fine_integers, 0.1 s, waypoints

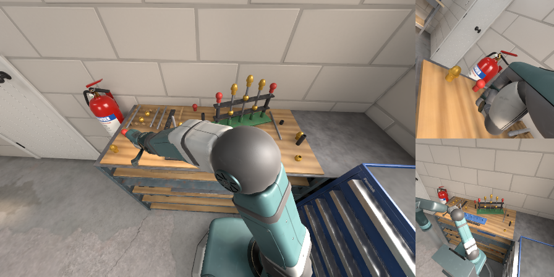R 341 608 85, 18 39 -90, 40 81 43, 0, tips 21 44 80, 17 48 124, 6 44 75. Base. Head 13 49. Camera 16 190 595, 64 14 -75, 22 -98 0
34114,60772,8503,6819,28976,6563,0,2137,4422,8046,1726,4823,12431,622,4362,7457,0,0,0,2188,8540

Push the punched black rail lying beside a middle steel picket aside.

37938,54603,7600,8045,28474,6304,0,2157,4512,8076,1726,4832,12433,624,4377,7452,-1,0,0,2188,8540
